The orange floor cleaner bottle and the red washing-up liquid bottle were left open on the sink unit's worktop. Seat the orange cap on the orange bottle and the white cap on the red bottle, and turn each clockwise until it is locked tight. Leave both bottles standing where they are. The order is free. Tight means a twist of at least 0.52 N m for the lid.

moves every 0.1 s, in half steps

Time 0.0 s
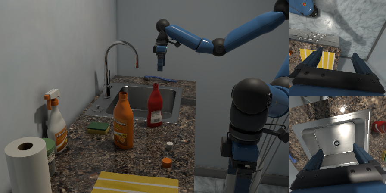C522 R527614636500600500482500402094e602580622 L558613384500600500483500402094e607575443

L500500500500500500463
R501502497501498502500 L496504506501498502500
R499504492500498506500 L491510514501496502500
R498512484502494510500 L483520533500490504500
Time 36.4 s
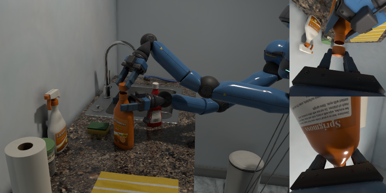C522 R475619518412491453547499412072e598641576 L480600520454565440579500439038e571604533

hold
L493506498
L490506497
hold
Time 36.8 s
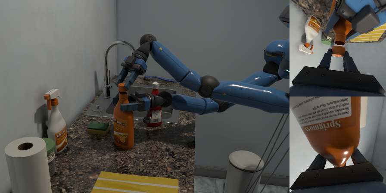C522 R475619518412491453547499412072e598641576 L480600519454565440579500439038e571604533

hold
L496504500
hold
L496508500
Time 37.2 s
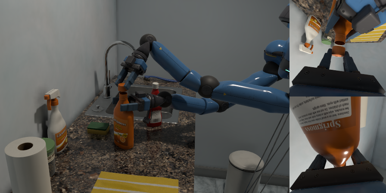C522 R475619518412491453547499412072e598641576 L480600519454565440579500439038e571604533

L498514501
L498518501
L496520500
L496520500
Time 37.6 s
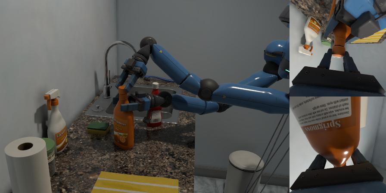C522 R475619518412491453547499412072e598641576 L480604519454565440579500439038e571607533

L496518500
L496514500
hold
hold
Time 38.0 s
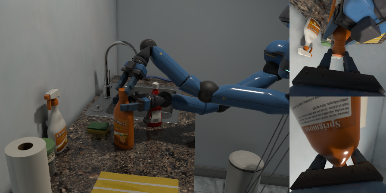C522 R475619518412491453547499412072e598641576 L480606520454565440579500439038e571610533

hold
L496512500
L496520500
L496520500500502500500
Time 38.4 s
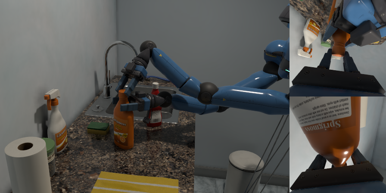C522 R475619518412491453547499412072e598641576 L480608520454565440579500439038e571611533

L496516500500506500500
L495510498500514500500
L493510498500524500500
L491510499500532500500
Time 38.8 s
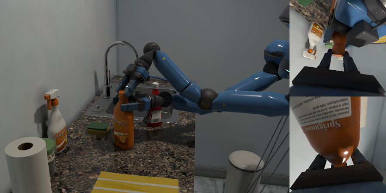C522 R475619518412491453547499412072e598641576 L480608520448565445572500431038e571618532

L492510501500536500500
L492510501500536500500
L492510501500538500500
L492510501500538500500
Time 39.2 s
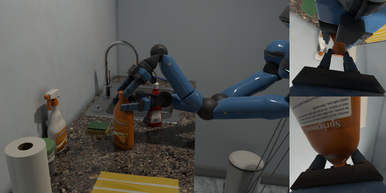C522 R475619518412491453547499412072e598641576 L479609520434565462550500414038e571628528

L492510501502538499500
L492510501499538498500
L492510501499538498500
L494510502502538499500
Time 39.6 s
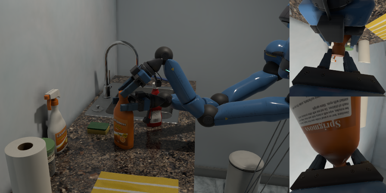C522 R475619518412491453547499412072e598641576 L479609521426565482524500403038e571633521

L494510502500538500500
L494510502499538498500
L494510502501540497500
L494510502499540498500
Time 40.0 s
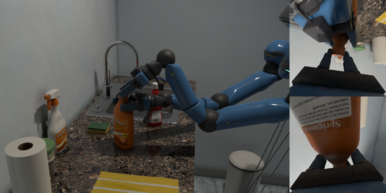C522 R475619518412491453547499412072e598641576 L479609522424565507491500400038e571635514

L494510502500538500500
L494510502500538500500
L494510502499538498500
L494510502499538498500
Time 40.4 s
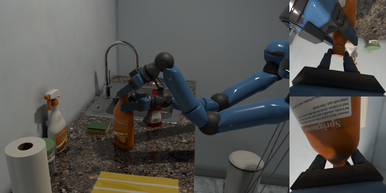C522 R475619518412491453547499412072e598641576 L479609523429565528463500407038e570634506

L496510501499538498500
L496510501499538498500
L496510501499538498500
L496510501499540498500
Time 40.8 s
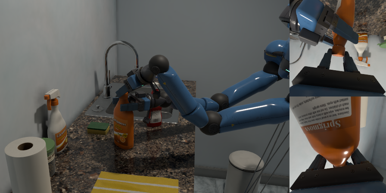C522 R475619518412491453547499412072e598641576 L480609523439565545441500419038e569630499

L496510501499540498500
L496510501499538498500
L496510501499538498500
L498510501499538498500
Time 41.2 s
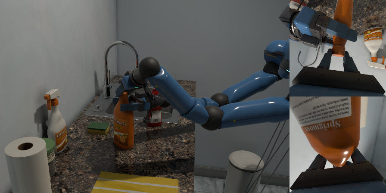C522 R475619518412491453547499412072e598641576 L480609524457565562418500443038e567622494

L498510501500538500500
L496510501499536498500
L496510500499532498500
L496510500500524500500
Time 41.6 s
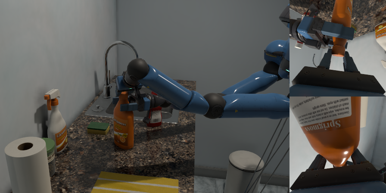C522 R475619518412491453547499412072e598641576 L481609524474565571406500466038e566608492

L496510500499514498500
R497532497 L496510500499506498500
hold
hold
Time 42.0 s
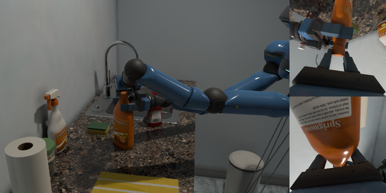C522 R475619518412491453547499412072e598641576 L481609524477565572405500470038e567602491

L496510500499502498517
hold
hold
hold
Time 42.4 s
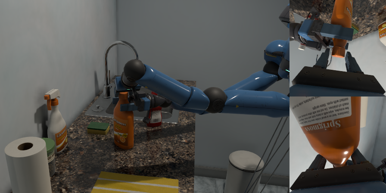C522 R475619518412491453547499412072e598641576 L481610524478565572404500470055e567602491

hold
L495502498
L493502498500496500500
L493502498500492500500
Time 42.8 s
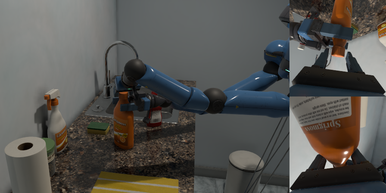C522 R475619518412491453547499412072e598641576 L481609524476565572405500468055e567603491

L493502498500488500500
L493504498500478500500
L493504498500470500500
L493506498499468498500
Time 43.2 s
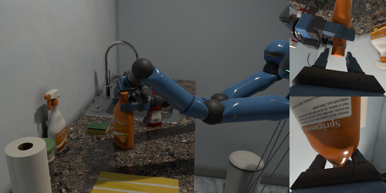C522 R475619518412491453547499412072e598641576 L480609524465565567411499454055e567615492

L493504498502466499500
L493504498502466499500
L492504497500466500500
L492502497500464500500
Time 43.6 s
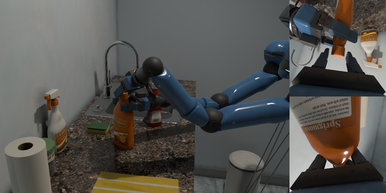C522 R475619518412491453547499412072e598641576 L480609523447565554428499430055e568625496

L493504498500464500500
L493504498500464500500
L492504497501466497500
L492504497501466497500
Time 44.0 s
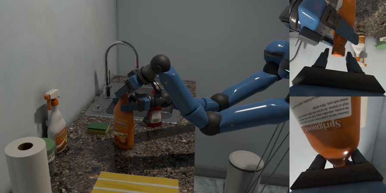C522 R475619518412491453547499412072e598641576 L479609523435565538450500413055e569631501

L494506496500464500500
L494506496498464501500
L494504496500464500500
L494504496500466500500
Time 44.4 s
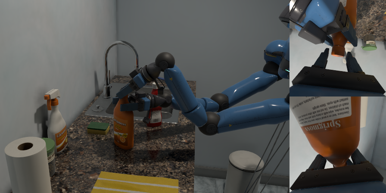C522 R475619518412491453547499412072e598641576 L479609522426565519475500403055e570635507

L494504496499466498500
L494504496499464498500
L495504498500466500500
L495504498500468500500
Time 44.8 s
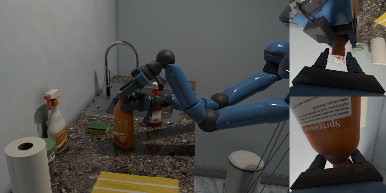C522 R475619518412491453547499412072e598641576 L479609522424565499501500400055e571635514

L494504496499474498500
L495504498499484498500
L495504498500490500500
hold
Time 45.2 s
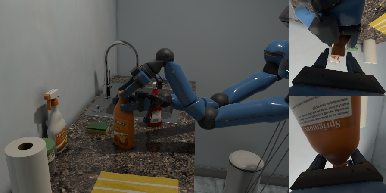C522 R475619518412491453547499412072e598641576 L479609521425565490513500401055e571634518

L496504500
hold
hold
L496504500500500500460
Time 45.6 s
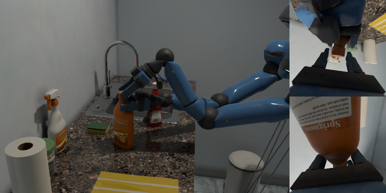C522 R475619518412491453547499412072e598641576 L479609521425565490513500401055e571634518

L496504500500500500460
L495504498499500498460
L495504498
hold
